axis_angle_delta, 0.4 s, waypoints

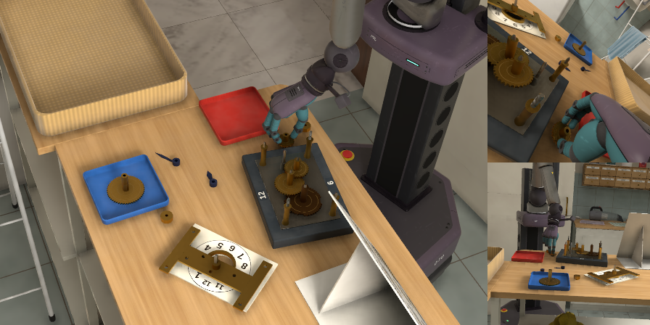R 461 -20 29, 0 0 -100, 87 -49 0, 23, tips 15 27 124, 23 66 125, 6 65 125, -10 43 59, -22 40 54. Camera 1488 802 1363, -50 -46 -74, -71 70 4

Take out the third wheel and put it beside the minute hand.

position: 0.0 0.1 1.7; gripper: 2.4; thumb: 0.0 0.0 0.0; index: 0.0 0.1 0.0; middle: 0.0 0.1 0.0; ring: 0.0 -0.3 0.5; little: 0.1 -0.2 0.3
